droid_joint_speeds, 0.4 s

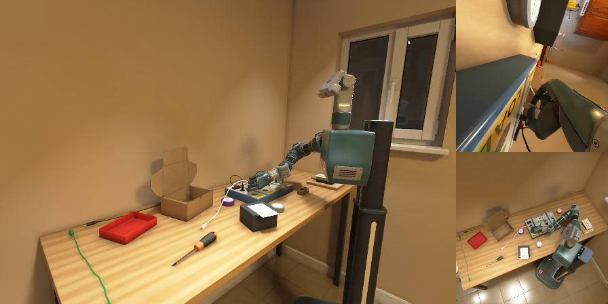R joints 53 64 -91 137 -19 -45 13, 466 -85 64, 89 -14 -44, 16 99 3, 0, tips 18 37 107, 18 59 109, 6 45 63, -10 43 56, -22 42 51. Torso joints 672. Base. Camera 276 1065 453, 25 -95 -16, -97 -26 2

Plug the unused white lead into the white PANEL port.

[0.00, 0.00, 0.00, 0.00, 0.00, 0.00, 0.00, 0.92, 0.000, -0.010, 0.001, 0.000, 0.015, 0.001, 0.000, 0.000, 0.000, 0.001, -0.002, 0.003, 0.000, 0.000, 0.000, 0.000, 0.000, 0.000, 0.000]
